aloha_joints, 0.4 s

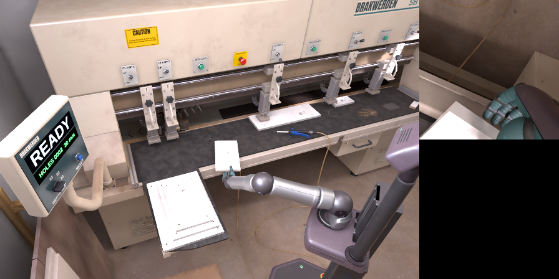R joints -18 78 -36 74 -46 22 -61, 673 -228 9, 46 -89 0, 0 0 -100, 32, tips 15 23 125, 21 70 126, 4 70 125, -13 71 122, -27 73 110. Torso joints 783. Base. Camera 213 967 1327, 35 -68 -64, -89 -46 0
[-0.312, 1.365, -0.633, 1.291, -0.806, 0.385, -1.067, 0.33, 0.015, 0.023, 0.125, 0.021, 0.070, 0.126, 0.004, 0.070, 0.125, -0.013, 0.071, 0.122, -0.027, 0.073, 0.110, 0.783, 0.000, 0.000, 0.000]

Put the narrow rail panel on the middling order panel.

[-0.164, 1.394, -0.588, 1.148, -0.813, 0.394, -1.172, 0.33, 0.015, 0.023, 0.125, 0.021, 0.070, 0.126, 0.004, 0.070, 0.126, -0.013, 0.072, 0.121, -0.027, 0.072, 0.109, 0.783, 0.000, 0.000, 0.000]
